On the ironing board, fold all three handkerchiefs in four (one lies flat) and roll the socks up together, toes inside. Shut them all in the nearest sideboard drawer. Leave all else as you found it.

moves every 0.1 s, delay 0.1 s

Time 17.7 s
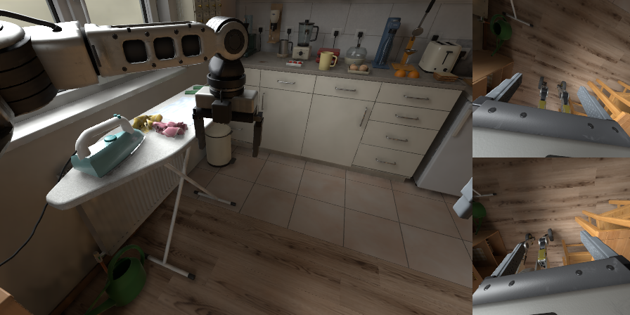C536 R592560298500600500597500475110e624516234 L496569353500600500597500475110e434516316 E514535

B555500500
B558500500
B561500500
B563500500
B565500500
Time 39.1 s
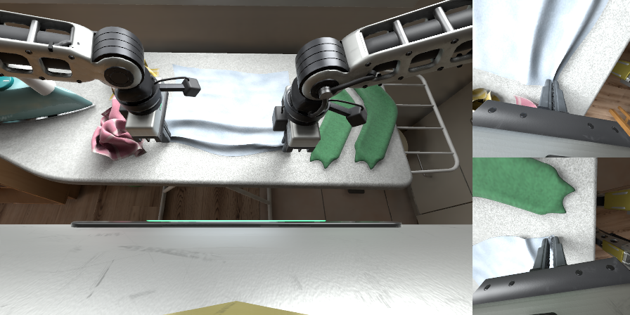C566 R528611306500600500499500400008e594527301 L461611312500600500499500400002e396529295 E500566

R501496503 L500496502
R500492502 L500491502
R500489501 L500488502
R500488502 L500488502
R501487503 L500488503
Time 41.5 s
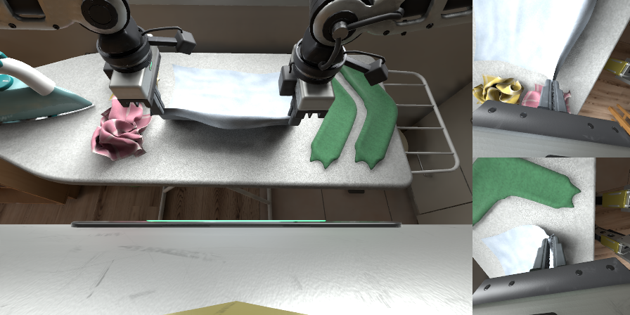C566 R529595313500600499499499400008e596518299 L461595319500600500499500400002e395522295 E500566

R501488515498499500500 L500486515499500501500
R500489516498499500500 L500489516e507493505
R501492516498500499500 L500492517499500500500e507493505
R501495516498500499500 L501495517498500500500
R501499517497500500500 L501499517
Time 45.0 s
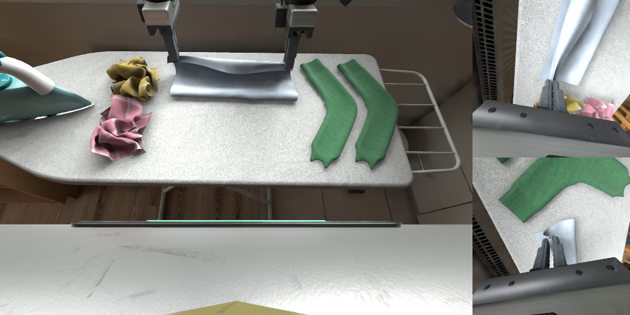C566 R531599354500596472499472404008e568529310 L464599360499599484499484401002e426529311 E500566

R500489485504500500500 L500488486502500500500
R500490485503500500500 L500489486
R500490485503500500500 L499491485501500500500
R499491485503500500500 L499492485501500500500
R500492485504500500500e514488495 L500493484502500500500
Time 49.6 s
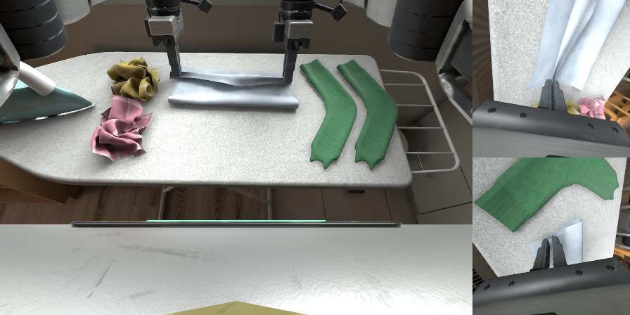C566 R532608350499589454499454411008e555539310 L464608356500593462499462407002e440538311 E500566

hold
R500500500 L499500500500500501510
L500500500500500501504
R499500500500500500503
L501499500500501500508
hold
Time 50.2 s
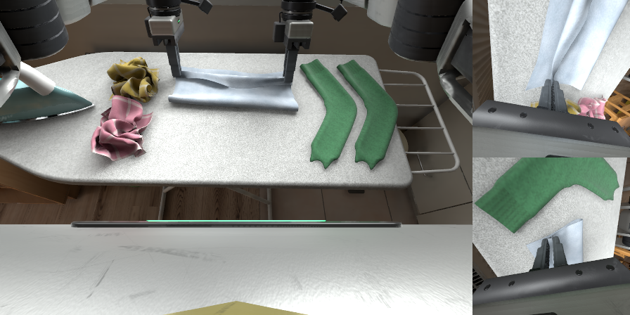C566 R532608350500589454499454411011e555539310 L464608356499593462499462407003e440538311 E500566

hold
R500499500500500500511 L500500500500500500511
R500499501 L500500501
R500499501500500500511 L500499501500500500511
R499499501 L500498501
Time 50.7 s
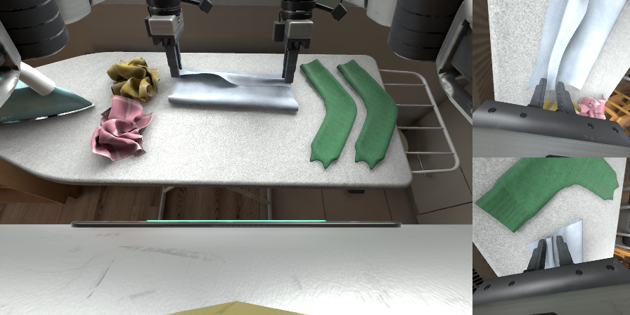C566 R532607351500589454499454411022e555538310 L464608356499593462499462407022e441538312 E500566

R500495502503500500503 L500494502502500500504
R500489504509500499500 L500488504507500500500
R501483504513500499500 L499483504510500500500e467478498
R501480502515500500500 L498480502512500500500
R501480500516501501500 L498480499512499500500
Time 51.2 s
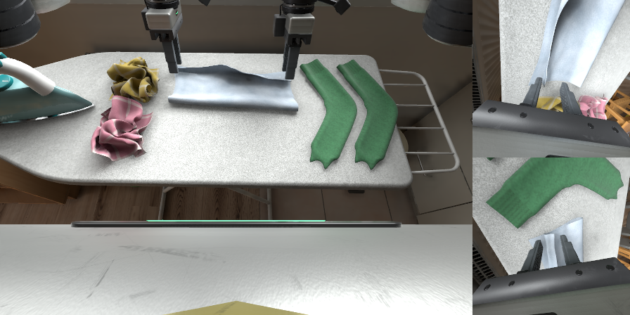C566 R532603352501593464499464407036e565532310 L463603358499596471498471404037e433533311 E500566

R502481498516500501500 L497481497513499499500
R503482497515500500500 L496482495513500499500
R504484495513500500500e524478491 L496484493511501500500
R504488495511500500500e520482491 L497488493509500500500
R504492496508500500500 L497492494506500500500
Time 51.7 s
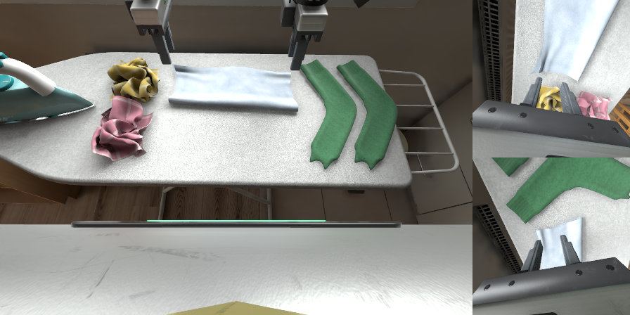C566 R534593351501600492498492400036e583520306 L462593356499600493499493400037e415523307 E500566

R502495497504500500500 L498495496504500500500
hold
hold
R498500500500498500500 L498500499
R494500500501496500500 L495498497500499500500
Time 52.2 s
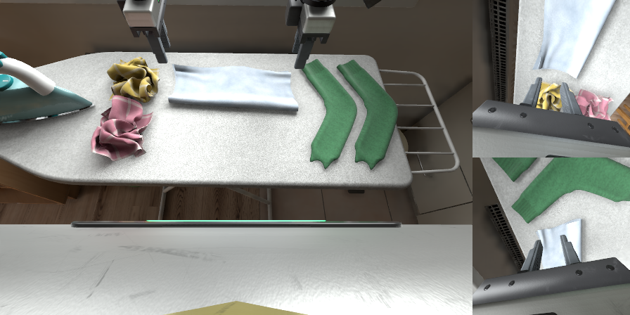C566 R535591350501600500498500400036e587517304 L461591354499600500499500400037e410521305 E500566

R489500500501493500500 L490496494500497500500
R485500500501490500500 L485495491500495500500
R481500500501487500500 L482494489499495499500e483492489
R478500500501485499500 L480494488499494499500e481493487
R477500500501484499500 L480493487500494500500
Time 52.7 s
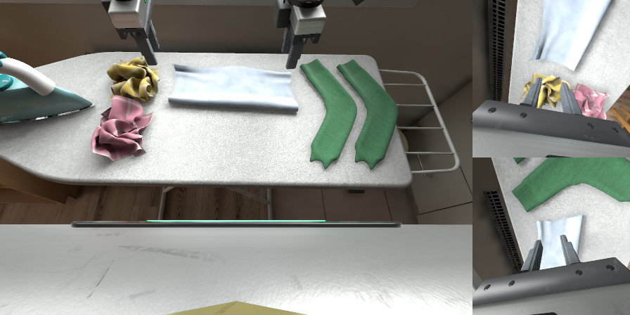C566 R528591350500600502514502401036e583517306 L455589351500600500505500400037e404519301 E500566

R477500500502484500500 L481494486500494500500
R477500499502484500500 L482495487500494500500
R477500500501485500500 L482496487499494500500
R476500500501485500500 L483496487499494500500
R476500500502484499500 L484497487500494500500
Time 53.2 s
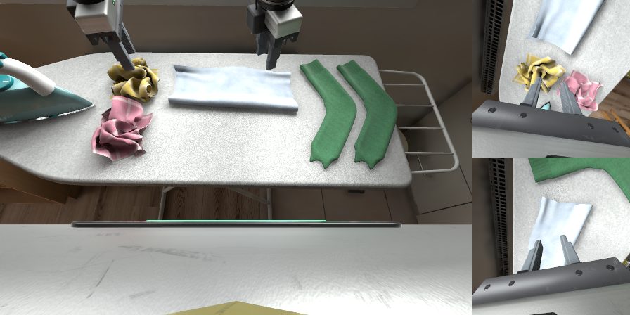C566 R516591350500600505542504409036e574518309 L444586344500600500516500401037e394517294 E500566

R476500500502484499500 L486498487500494500500
R476500500501485499500 L487499486500494500500
R476501501501485499500 L488500486499494500500
R475501501502485499500 L488500486499494500500
R475502501502484499500 L489500486500494500500
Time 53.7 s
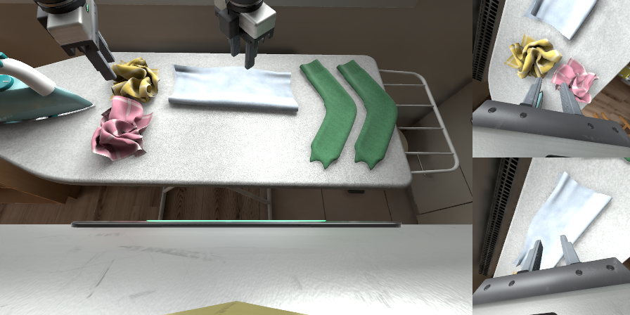C566 R503591350501600507566505425036e563519311 L437585336500600500527500404037e387518286 E500566

R475503501502484499500 L489500485500494500500
R475504501502485499500 L490500485500494500500
R475504501502485498500 L491500486500494500500
R475505501502485498500 L491500486500495500500
R474506501501484498500 L491500486499495500500e492498486
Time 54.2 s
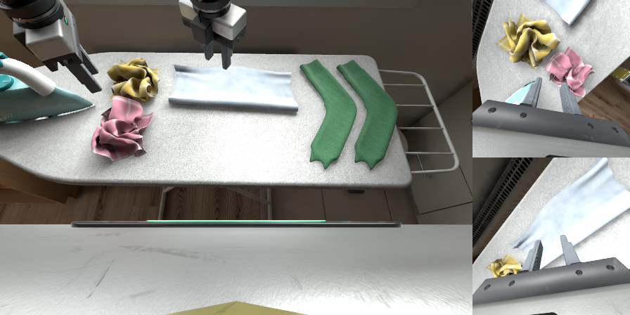C566 R491593351501599510583505445036e551522311 L432585329500600500537500407037e381518278 E500566

R474507501501484499500 L491500487499494500500
R475508501502485499500 L491500488500494500500
R475509501502485499500 L492500488500494500500
R475511500501485498500 L492501489500493500500
R477515501501486498500 L492502491500493500500
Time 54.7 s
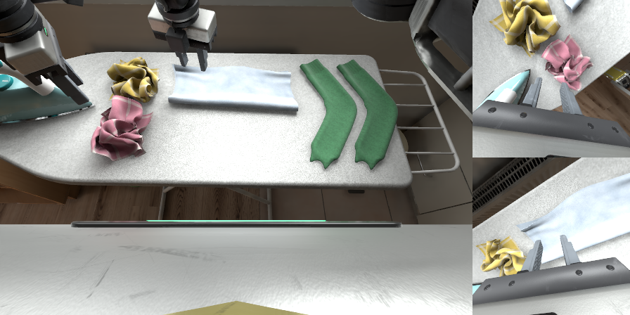C566 R476597351500599513597503474036e536526309 L426585322501600500548500412037e377518270 E500566

R481519501501488499500 L493503493500494500500
R486516500501492499500 L495503496499496500500
R492510500500495499500 L497502498499497500500
R496504500500497500500 L499501499
hold
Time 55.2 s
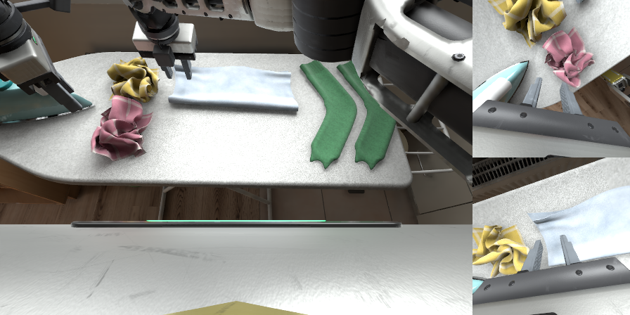C566 R467604351501599513600500493036e524533304 L423586319501600499556499417037e375520266 E500566

R500500500
L500500500
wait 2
R500501500
R500503499
R500504499
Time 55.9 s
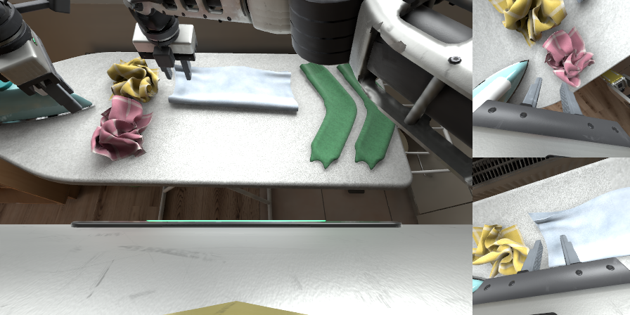C566 R466605352500599514600501494036e524533304 L423586318501600499556499417037e375520266 E500566

R501505499
R501505499
R500506500
R500505500
R500505500
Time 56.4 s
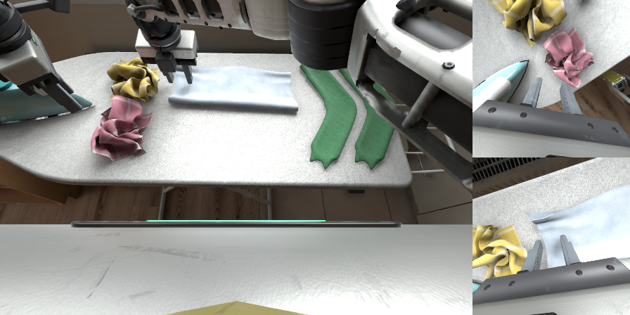C566 R467608351500599514600501494036e524535304 L423586318501600499556499417037e375520266 E500566

R500505500
R500506500
R500506500
R500506500
R500500500
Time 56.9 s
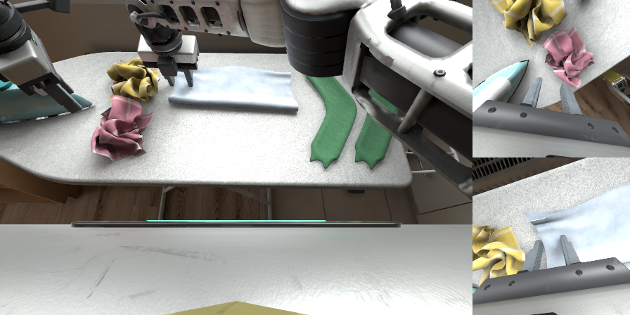C566 R467610351500599514600501494036e523536303 L423586318501600499556499417037e375520266 E500566

hold
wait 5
R500501500
R500502500
R500503500
R500504501500500500496
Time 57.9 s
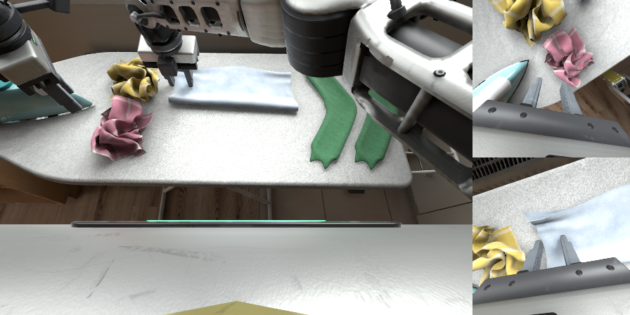C566 R466610351500599514600501494036e523536303 L423586318501600499556499417037e375520266 E500566

hold
R499504500500500500497
hold
R499504500500500501497
hold
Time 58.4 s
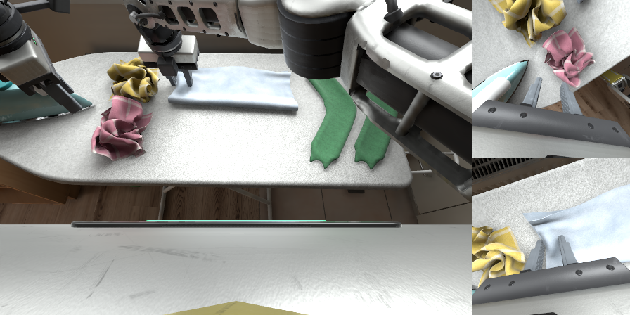C566 R467610351501599514600499494027e522537303 L423586318501600499556499417037e375520266 E500566

R499503500500500501495
R500503500
R501503500500500501495
R502504500
R502503500500500501496
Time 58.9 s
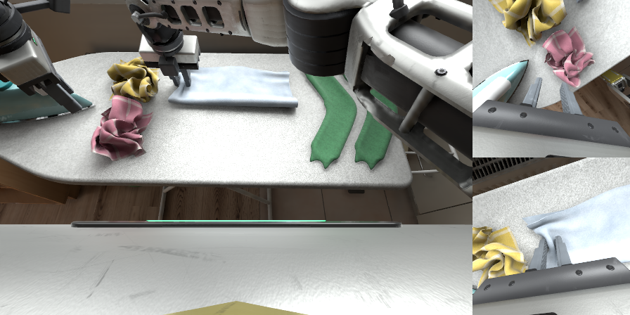C566 R467610351501599514600500494018e523536304 L423586318501600499556499417037e375520266 E500566

R502503500500500500500
R502503500500500500496
hold
R502503500500500500497
R503504500
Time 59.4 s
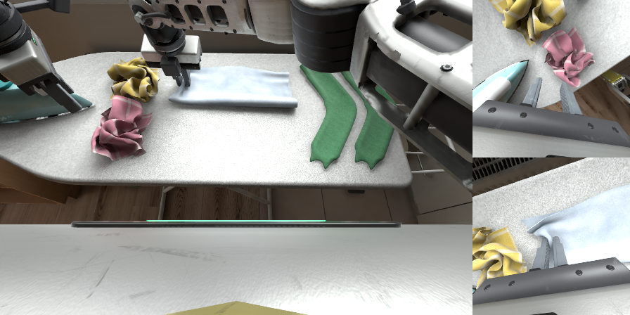C566 R468610351500599514600501494006e525536304 L423586318501600499556499417037e375520266 E500566

R503504500
R504504500
R504504500
R505504500499500500490
hold
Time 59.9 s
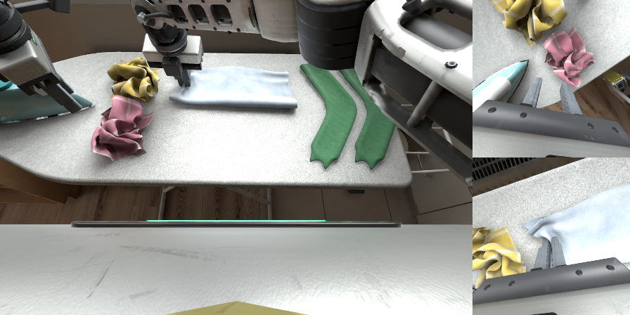C566 R469610351500599514600501494003e527536305 L423586318501600499556499417037e375520266 E500566

R504504500500500499500
hold
hold
R503503501
R504501501
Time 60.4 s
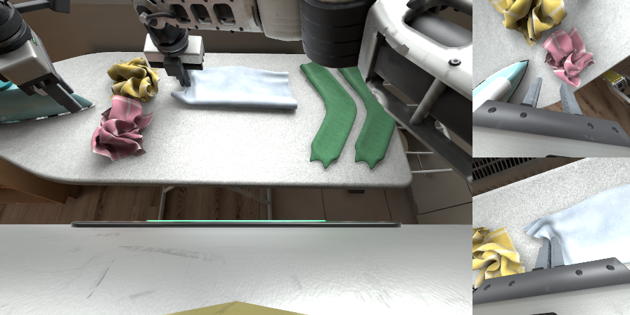C566 R469610351499599514600501494003e528535306 L423586318501600499556499417037e375520266 E500566

R504497500
R504493500
R503489500
R504488500
R505488499499500500500
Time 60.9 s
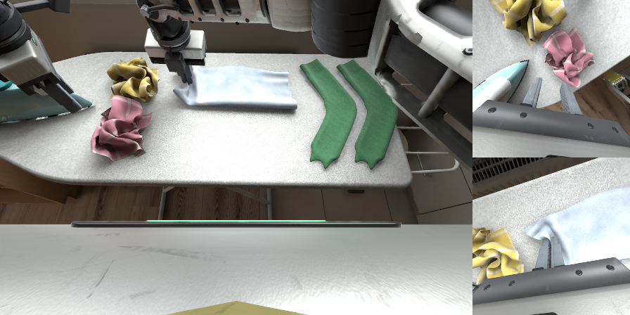C566 R471607351500599514600501494003e530533307 L423586318501600499556499417037e375520266 E500566

R506488499
R507488499499500500500
R507488500499500499500
R507490500
R507492499499500500500
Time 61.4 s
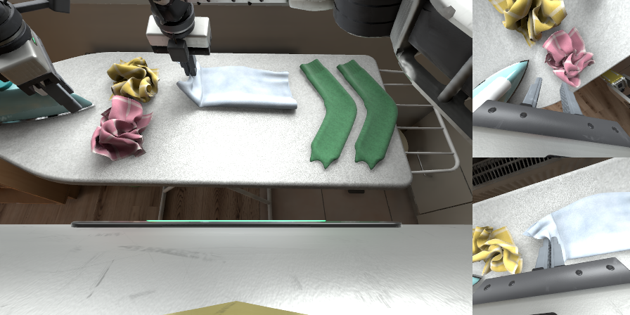C566 R474601351501599513600500494003e534529309 L423586318501600499556499417037e375520266 E500566

R505494499
R503497500
R501499500
hold
hold
hold
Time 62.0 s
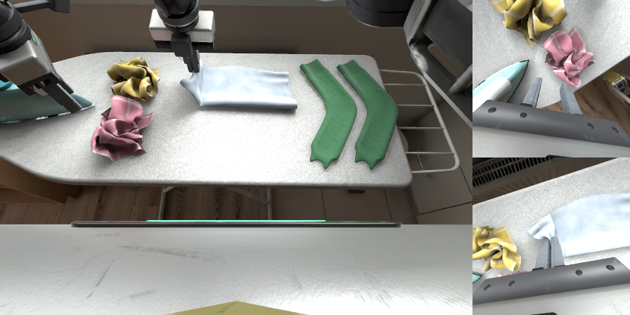C566 R477598351501599512600500494003e537527309 L423586318501600499556499417037e375520266 E500566

hold
R501499500
R503497499
R507493499499500500500
R510491499
R512489500499500500500
R513489499498500500500
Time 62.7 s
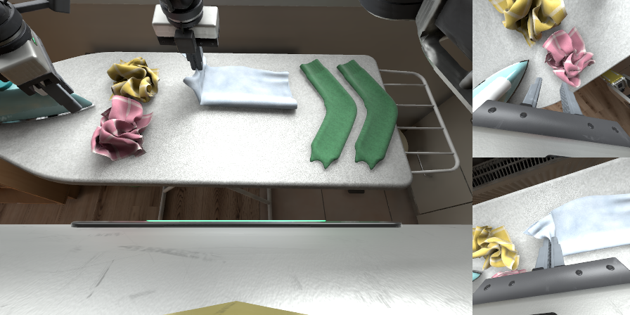C566 R479596350501599511600500494003e541525310 L423586318501600499556499417037e375520266 E500566

R514489499
R515490499
R515493499499501500500
R515494499498501501500
R516495499498500503500
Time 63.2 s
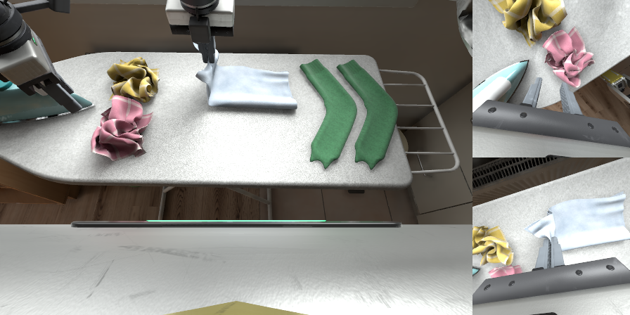C566 R487590350500600509600500493003e549521311 L423586318501600499556499417037e375520266 E500566

R517496498499499505500
R518497498499500505500
R518497498498500505500
R518498498498500505500
R518499498498500505500
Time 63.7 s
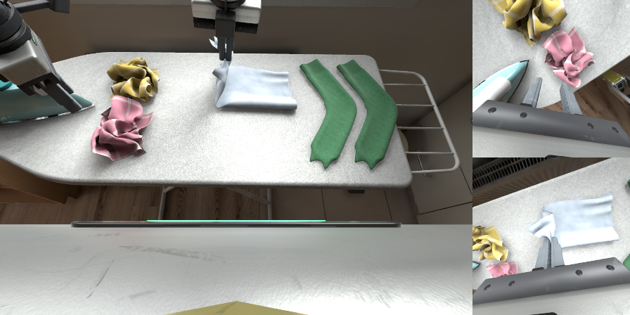C566 R496588349492599507599508494003e562520311 L423586318501600499556499417037e375520266 E500566

R517500499498500506500
R516502499498500507500
R516505498498500507500
R515508498499499507500
R515511499499499507500
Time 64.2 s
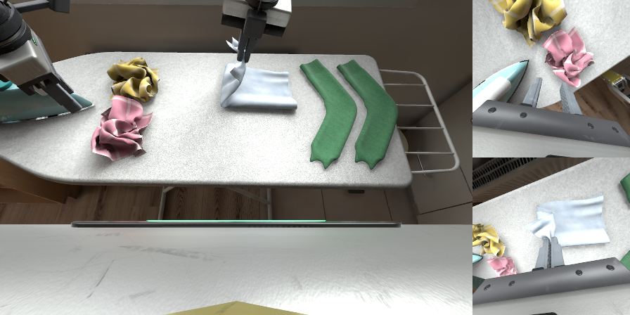C566 R505589348481598503598519493003e576523309 L423586318501600499556499417037e375520266 E500566

R515512499498500507500
R514513498498500508500
R514512498498499508500
R514512499499499507500
R514511499500500506500
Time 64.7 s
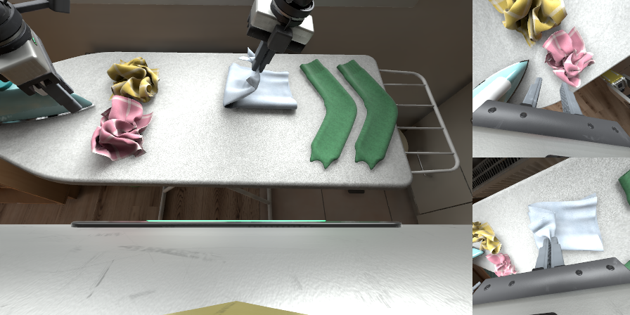C566 R513595347468595500594532494003e587529304 L423586318501600499556499417037e375520266 E500566

R514511499500500507500
R513511499500500507500
R512511499500500506500
R510509499500500505500
R507506499
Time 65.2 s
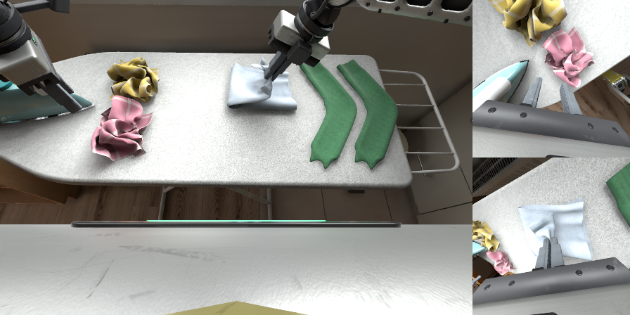C566 R520601346457590500590543494003e596535299 L423586318501600499556499417037e375520266 E500566

R505504500500500502500
R502502500
hold
hold
hold
R501501500500500501500
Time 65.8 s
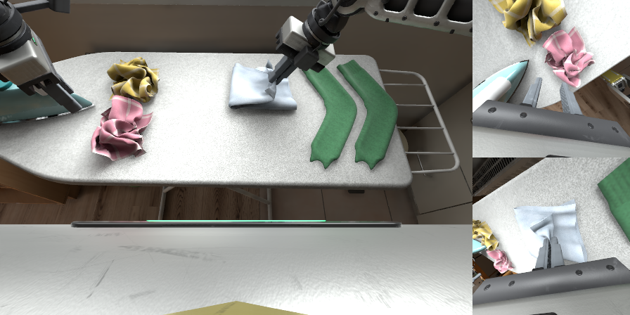C566 R522603346453588500588547494003e598537297 L423586318501600499556499417037e375520266 E500566

R502501500500500503500
R504502499500500505500
R506504499500500507500
R507504499500500508500
R508504499500500508500
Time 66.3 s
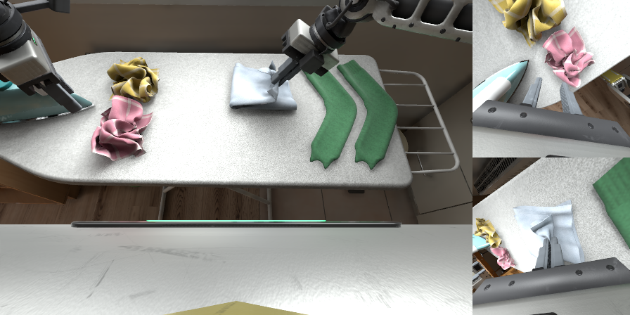C566 R524604346446584500584554494003e600539294 L423586318501600499556499417037e375520266 E500566

R508504499500500508500
R508504499500501507500
R505503499500501506500
R503502500
hold
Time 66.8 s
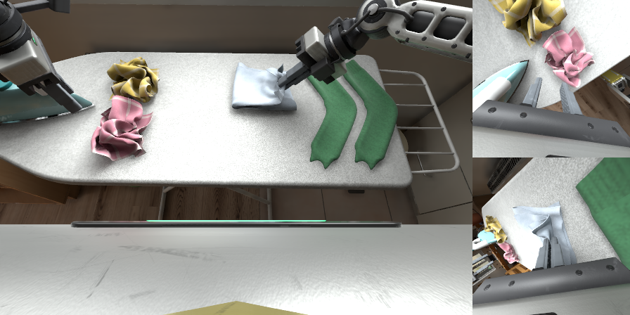C566 R528606345436577501577564493003e604544289 L423586318501600499556499417037e375520266 E500566

hold
R500500499
R500500499500500501500
hold
hold
hold
